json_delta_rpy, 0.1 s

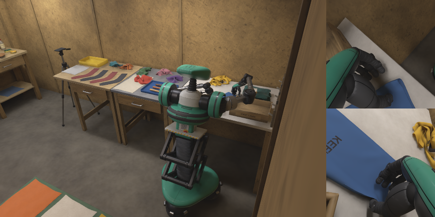R 670 -219 32, -3 -8 -100, 33 94 -9, 32, tips 15 23 124, 21 70 125, 4 70 126, -13 70 121, -27 72 110. L 337 -115 31, -1 -1 -100, 32 95 -2, 42, tips 15 -18 124, 21 -75 126, 4 -75 125, -13 -76 121, -28 -78 109. Base. Camera -1394 -602 1164, 73 42 -53, 47 -88 -5

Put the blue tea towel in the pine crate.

{"right": {"position": {"x": 0.2, "y": 3.1, "z": 14.5}, "rotation": {"roll": 0.3, "pitch": 0.0, "yaw": -1.3}}, "left": {"position": {"x": 1.1, "y": 0.4, "z": 16.0}, "rotation": {"roll": 0.6, "pitch": -0.7, "yaw": 1.3}, "grip": 0.44}}
